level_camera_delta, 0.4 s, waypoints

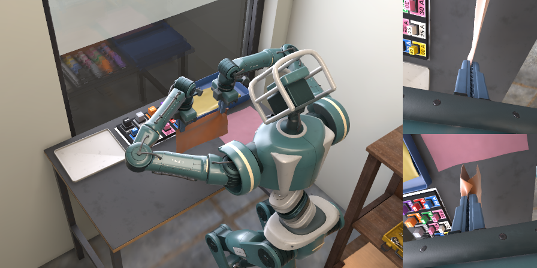R 121 1287 1453, -5 100 6, 58 8 -81, 2. L -35 1287 1341, -5 100 6, 58 8 -81, 2. Base. Camera 1493, 2 70 71, 100 -3 0

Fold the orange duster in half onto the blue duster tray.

R525495547506499504498 L526495545506500504498 B500500500
